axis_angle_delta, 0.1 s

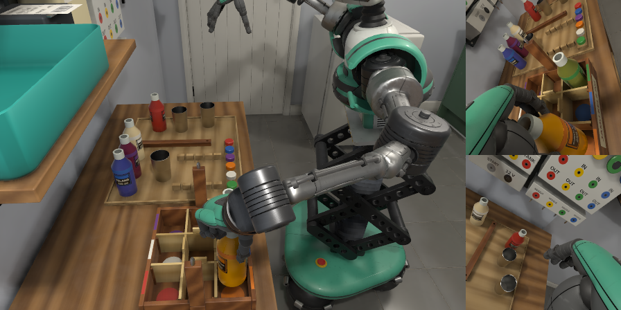R 484 -3 371, 0 0 -100, 100 0 0, 96, tips 15 -12 123, 21 106 124, 4 106 125, -13 107 122, -28 104 102. L 365 660 182, 1 1 -100, -64 76 1, 45, tips 15 -17 124, 24 -77 125, 6 -77 125, -10 -42 56, -22 -42 51. Base. Camera 299 1026 641, 14 -80 -58, -99 -17 0

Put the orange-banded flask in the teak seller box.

right position: 0.0 0.0 0.0
left position: -0.1 0.0 -2.1; rotation: 0.14 -0.98 -0.12 0.1; gripper: 3.1; thumb: 0.2 -2.6 -0.6; index: -0.1 1.4 -0.2; middle: -0.1 1.2 -0.3; ring: -0.1 0.0 0.1; little: 0.1 0.1 0.1
base: 0.0 0.0 0.0
